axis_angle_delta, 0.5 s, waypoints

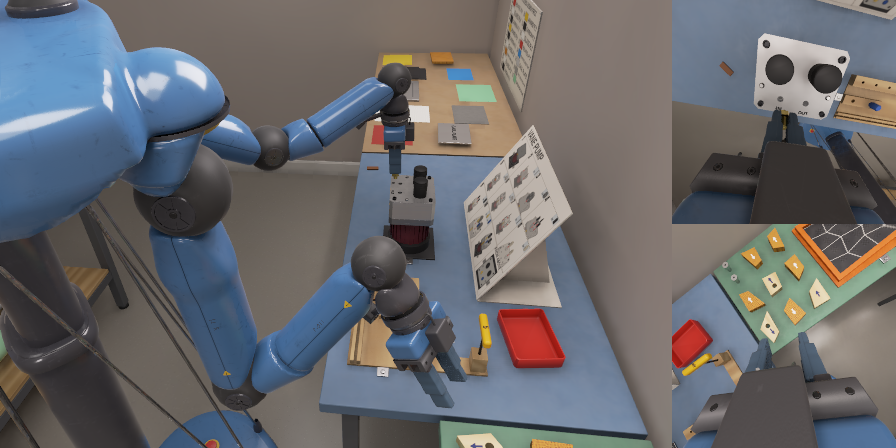R 317 -468 1031, 20 -51 -84, -94 -33 -2, 41. L 688 40 1049, 5 -2 -100, -71 -71 -2, 10. Base. Camera -72 -723 1650, 48 65 -59, 79 -61 -3

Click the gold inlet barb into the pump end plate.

right position: -0.1 0.0 0.0
left position: 1.7 -0.3 -1.1; rotation: 0.28 0.96 0.02 3.2; gripper: 0.0
base: 0.0 0.0 0.0
